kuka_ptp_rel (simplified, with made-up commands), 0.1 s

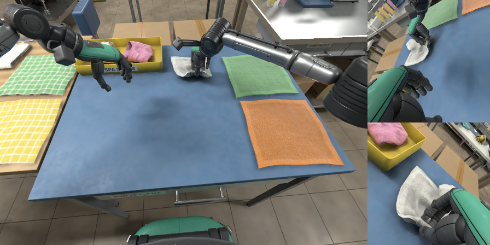R joints 82 28 -82 71 51 -57 46, 674 -104 842, 0 0 -100, 99 10 0, 5, tips 16 36 125, 23 57 126, 4 55 126, -13 50 123, -28 50 109. L joints 66 54 -54 103 82 -66 -14, 534 156 924, 0 -1 -100, -58 81 -1, 46, tips 15 -17 124, 21 -78 125, 4 -77 125, -12 -78 121, -28 -81 109. Torso joints 227. Base. Head -5 47. Camera 140 -6 1266, 57 -5 -82, -8 -100 1

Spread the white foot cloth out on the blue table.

R: PTP_REL {A1 -0.32, A2 1.67, A3 0.12, A4 2.86, A5 0.16, A6 -0.57, A7 0.10}
R: GRIP(0.0)
L: GRIP(46.4)
